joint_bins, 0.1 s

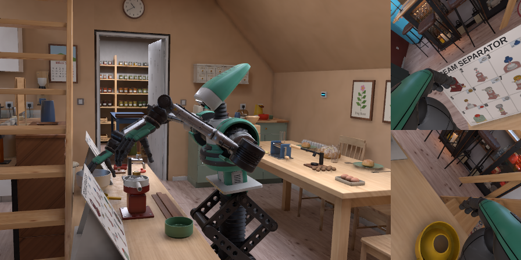R joints 118 48 -124 97 84 -37 30, 591 -179 127, 0 0 -100, 92 40 0, 96, tips 15 -23 117, 21 116 118, 4 117 119, -12 118 115, -27 111 98. L joints 81 79 -44 109 74 -90 36, 490 391 330, 0 0 -100, -98 -20 0, 96, tips 15 12 123, 21 -106 124, 4 -106 125, -13 -107 122, -28 -104 102. Torso joints 243. Base. Camera 627 1655 598, -26 -96 -12, -96 26 2

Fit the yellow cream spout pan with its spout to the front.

115 131 140 120 143 128 92 255 128 128 128 128 128 128 128 128 128 128 128 128 128 128 128 128 128 128 128 128 128 128 255 128 128 128 128 128 128 128 128 128 128 128 128 128 128 128 128 128 128 128
